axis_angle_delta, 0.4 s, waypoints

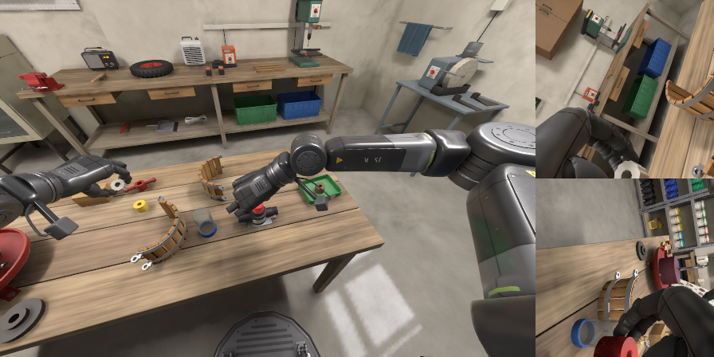R 394 31 190, 43 31 -85, -58 82 0, 33, tips 15 22 124, 24 69 125, 7 70 125, -10 42 56, -22 42 51. L 446 359 237, 46 15 -88, -79 51 -33, 23, tips 15 -27 124, 24 -64 126, 6 -65 125, -10 -43 56, -22 -42 51. Base. Head -4 42. Camera 102 -5 584, 70 -6 -71, -8 -100 1

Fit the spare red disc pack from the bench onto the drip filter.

right position: 6.6 -3.2 -1.4; rotation: -0.01 -0.05 -1.00 8.4; gripper: 1.8; thumb: 0.1 1.7 -0.4; index: -0.1 -0.8 -0.2; middle: 0.0 -0.7 -0.2; ring: -0.1 0.1 -0.1; little: 0.0 0.0 0.0
left position: 0.0 0.0 0.0; gripper: 0.8; thumb: 0.2 -1.5 -0.4; index: -0.1 0.9 -0.3; middle: 0.0 0.7 -0.2; ring: 0.0 0.0 0.0; little: 0.1 0.1 0.1
base: 0.0 0.0 0.0
